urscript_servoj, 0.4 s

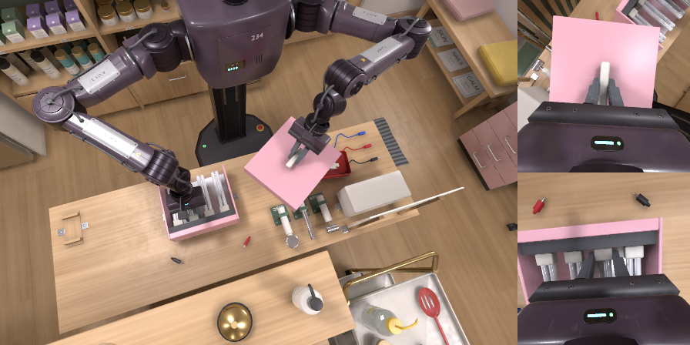R joints 88 74 -99 118 -65 -21 -46, 472 -312 76, 36 -2 -93, -7 -100 0, 31. L joints 97 48 -82 122 -71 3 -74, 442 51 223, 23 -41 -88, -88 -48 -1, 16. Torso joints 748. Base. Camera 696 -215 1035, -29 16 -94, 36 93 5
servoj([1.5334, 1.2901, -1.7271, 2.0575, -1.1372, -0.3659, -0.8022]) # right
rq_move(183) # right
servoj([1.6909, 0.8332, -1.4335, 2.1367, -1.2439, 0.0565, -1.2888]) # left
rq_move(218) # left
set_torso([0.748])
set_base([0.000, 0.000, 0.0000])

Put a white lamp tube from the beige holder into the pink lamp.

servoj([1.5295, 1.3007, -1.7244, 2.0730, -1.1238, -0.3859, -0.7998]) # right
rq_move(253) # right
servoj([1.6919, 0.8347, -1.4320, 2.1376, -1.2443, 0.0581, -1.2880]) # left
rq_move(254) # left
set_base([0.000, 0.000, 0.0008])
